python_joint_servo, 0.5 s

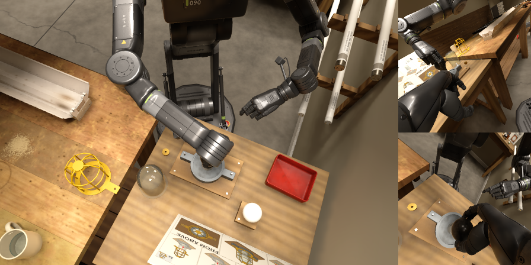R joints 79 10 -81 53 98 -95 -105, 519 -59 115, 22 -14 -97, -81 52 -26, 52, tips 14 13 124, 24 80 126, 6 79 125, -10 43 56, -22 42 51. L joints 10 41 -22 113 84 -63 -39, 347 122 58, -6 -35 -94, -36 88 -31, 27, tips 15 -18 124, 16 -76 125, 6 -44 74, -10 -40 66, -22 -39 60. Torso joints 391. Base. Camera 789 -173 947, -39 10 -91, 16 99 4
right.servo_j([1.375, 0.181, -1.412, 0.927, 1.714, -1.654, -1.829])
right.gripper.move(0.052)
right.move_thumb(0.014, 0.013, 0.124)
right.move_index(0.024, 0.080, 0.126)
right.move_middle(0.006, 0.079, 0.125)
right.move_ring(-0.010, 0.043, 0.056)
right.move_little(-0.022, 0.042, 0.051)
left.servo_j([0.175, 0.720, -0.390, 1.972, 1.473, -1.108, -0.687])
left.gripper.move(0.027)
left.move_thumb(0.015, -0.018, 0.124)
left.move_index(0.016, -0.076, 0.125)
left.move_middle(0.006, -0.044, 0.074)
left.move_ring(-0.010, -0.040, 0.066)
left.move_little(-0.022, -0.039, 0.060)
torso.move(0.391)
base.move(0.000, 0.000, 0.000)

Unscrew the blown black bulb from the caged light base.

right.servo_j([1.410, 0.102, -1.488, 0.860, 1.664, -1.804, -2.396])
right.gripper.move(0.037)
right.move_thumb(0.016, 0.031, 0.122)
right.move_index(0.023, 0.070, 0.125)
right.move_middle(0.006, 0.071, 0.123)
right.move_ring(-0.010, 0.044, 0.056)
right.move_little(-0.021, 0.041, 0.052)
left.servo_j([0.176, 0.720, -0.391, 1.971, 1.472, -1.108, -0.687])
left.move_little(-0.021, -0.039, 0.059)
